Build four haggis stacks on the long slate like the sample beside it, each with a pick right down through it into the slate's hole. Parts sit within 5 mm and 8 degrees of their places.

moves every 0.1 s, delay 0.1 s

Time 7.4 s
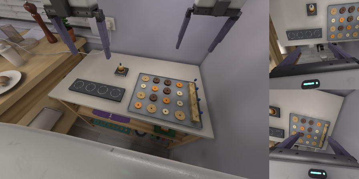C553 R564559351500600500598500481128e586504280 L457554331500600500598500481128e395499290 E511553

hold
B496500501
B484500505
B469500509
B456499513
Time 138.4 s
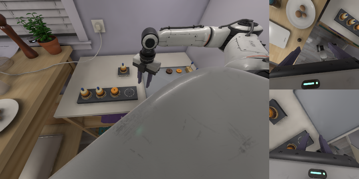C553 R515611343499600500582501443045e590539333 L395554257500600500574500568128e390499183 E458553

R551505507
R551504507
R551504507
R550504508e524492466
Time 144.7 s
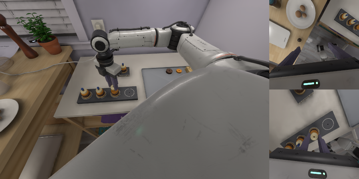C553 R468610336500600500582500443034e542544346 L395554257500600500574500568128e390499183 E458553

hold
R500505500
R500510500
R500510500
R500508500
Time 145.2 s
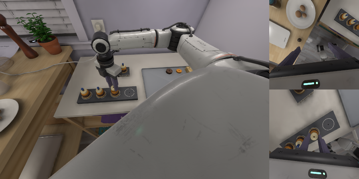C553 R468613336500600500582500443034e542545346 L395554257500600500574500568128e390499183 E458553

R500505500
R500503500500500500509
R500502500
hold
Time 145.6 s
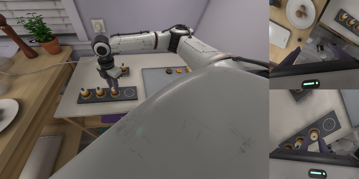C553 R468615336500600500582500443034e542546345 L395554257500600500574500568128e390499183 E458553

hold
hold
hold
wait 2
R501489500
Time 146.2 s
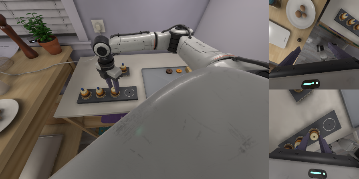C553 R468615336500600500582500443043e542546345 L395554257500600500574500568128e390499183 E458553

R504479501
R518476505
R535479510500500500482
R546486513
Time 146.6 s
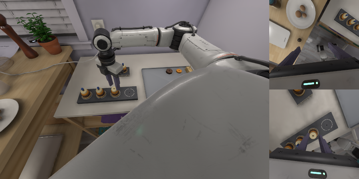C553 R471608337500600500582500443043e546543346 L395554257500600500574500568128e390499183 E458553

R551491514e550490494
R552496514
R552497515
R552498515
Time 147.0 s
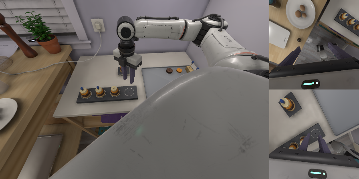C553 R493602343499600500582501443027e569538343 L395553257500600500574500568128e390499183 E458553

R553499514
R552499514e544491475
R552499515
R552499515
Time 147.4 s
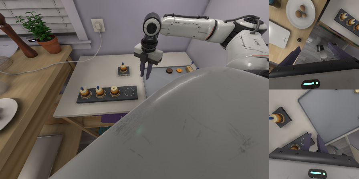C553 R516602349499600500582501443025e590537333 L395553257500600500574500568128e390499183 E458553

R552499514
R552498515
R552498515
R552499515
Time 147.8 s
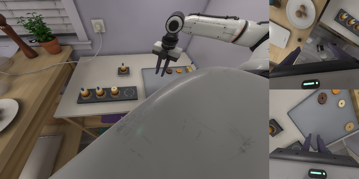C553 R540602356499600500582501443025e606534320 L395554257500600500574500568128e390499183 E458553

R553499515
R553499515
R552498515
R552498514e509499483
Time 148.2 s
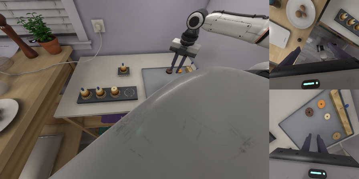C553 R563601363499600499582500443025e614532308 L395554257500600500574500568128e390499183 E458553

R552499514e507503487
R552500515
R551501515
R547502513
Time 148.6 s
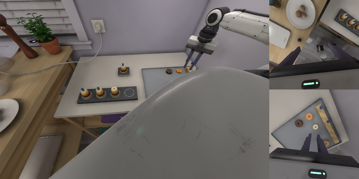C553 R586601370499600499582501443025e617532302 L395554257500600500574500568128e390499183 E458553

R540503511
R528506508
R517507505
R507504503
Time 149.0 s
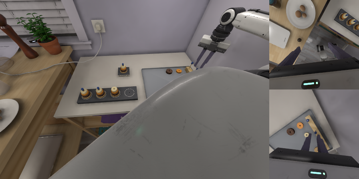C553 R604603375499600499582500443025e618532301 L395554257500600500574500568128e390499183 E458553

hold
R500500500
hold
hold
